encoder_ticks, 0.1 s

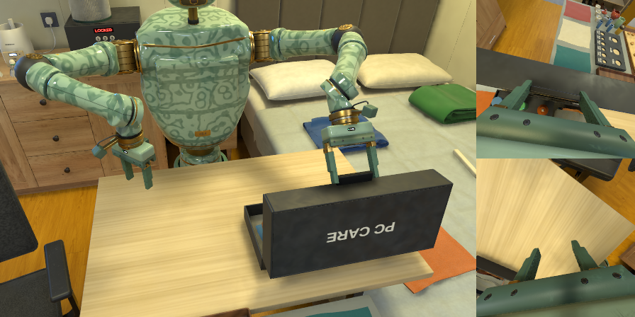R joints 117 44 -109 104 -109 96 -107, 501 -217 180, 0 0 -100, -71 -70 0, 61. L joints 122 42 -114 81 -118 59 -149, 716 289 275, 68 0 -73, 0 -100 0, 90. Torso joints 271. Base. Camera 1301 -120 811, -79 18 -59, 22 98 0
3382,2552,808,3229,806,3143,832,61,3438,2523,747,2968,701,2718,356,90,271,0,0,2048

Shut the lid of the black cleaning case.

3383,2552,808,3230,805,3144,833,61,3458,2564,737,3047,672,2732,389,86,271,0,0,2048
